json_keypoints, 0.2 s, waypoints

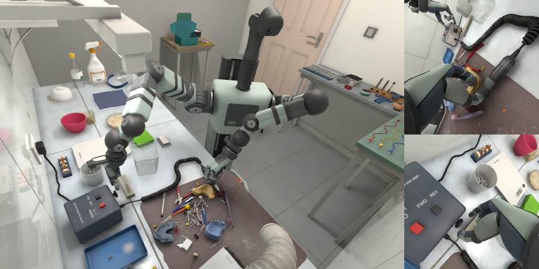R 450 -507 79, 45 17 -88, -72 -52 -47, 25, tips 13 13 105, 13 65 106, 5 37 62, -8 34 56. L 378 -134 46, 14 6 -99, -40 92 0, 28, tips 13 -19 105, 20 -60 105, 5 -60 105, -8 -34 56. Base. Camera 942 -295 728, -77 12 -62, 6 99 11
{"right": {"points": [396.6, -527.7, 184.8, 466.5, -495.6, 89.9, 434.2, -519.1, 68.9], "thumb": [12.5, 13.4, 104.5], "index": [12.8, 65.4, 105.6], "middle": [5.4, 36.9, 62.5], "ring": [-8.2, 33.6, 55.6]}, "left": {"points": [362.1, -142.2, 164.5, 368.8, -112.3, 46.0, 388.1, -156.7, 45.8], "thumb": [12.9, -18.9, 104.6], "index": [19.7, -60.3, 105.0], "middle": [5.1, -59.7, 105.3], "ring": [-8.4, -33.7, 55.5]}, "base": [0.0, 0.0, 0.000]}

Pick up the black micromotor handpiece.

{"right": {"points": [414.2, -520.6, 215.5, 473.0, -486.1, 112.5, 430.4, -521.3, 93.1], "thumb": [12.5, 3.7, 104.5], "index": [12.8, 75.1, 105.6], "middle": [5.4, 36.9, 61.7], "ring": [-8.2, 33.6, 55.7]}, "left": {"points": [361.3, -137.4, 149.4, 367.9, -107.7, 30.8, 387.2, -152.0, 30.6], "thumb": [12.8, -19.2, 104.6], "index": [19.7, -59.8, 105.0], "middle": [5.2, -59.5, 105.3], "ring": [-8.1, -33.4, 56.1]}, "base": [0.2, -0.1, 0.000]}
